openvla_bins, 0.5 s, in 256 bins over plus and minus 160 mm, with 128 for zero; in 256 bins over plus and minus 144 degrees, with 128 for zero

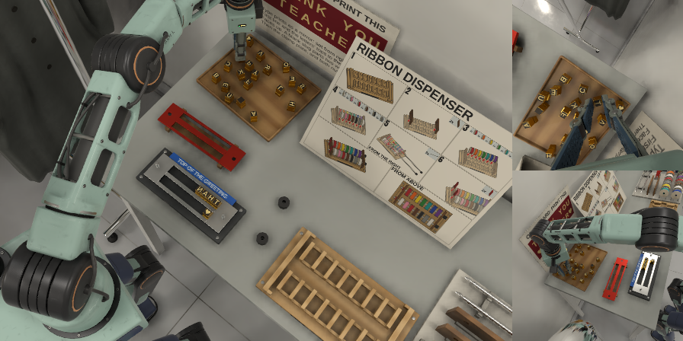R -41 -305 1297, -3 38 92, -13 -92 37, 22. Camera 1129, 3 -39 -92

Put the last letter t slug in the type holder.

128 131 135 128 128 128 15
